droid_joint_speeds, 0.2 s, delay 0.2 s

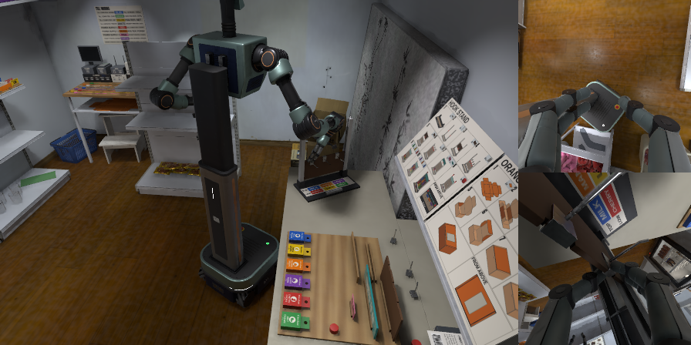R joints -18 40 99 58 -107 160, 211 -369 969, -49 27 -83, -80 -50 32, 16, tips 0 -6 144, 12 16 145, -12 37 147. L joints -55 10 133 0 -99 -142, 52 292 971, -34 14 -93, 82 52 -22, 39, tips 0 29 146, 12 -28 146, -12 -28 147. Torso joints 942. Base. Camera -1131 -1109 1878, 65 53 -55, 62 -79 -3

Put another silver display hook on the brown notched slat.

[0.00, 0.00, 0.00, 0.00, 0.00, 0.00, 0.78, 0.000, -0.037, 0.003, 0.000, 0.025, 0.003, 0.000, 0.017, 0.000, 0.00, 0.00, 0.00, 0.00, 0.00, 0.00, 0.69, 0.000, 0.000, 0.000, 0.000, 0.000, 0.000, 0.000, 0.000, 0.000, 0.000, 0.000, 0.000, 0.00]
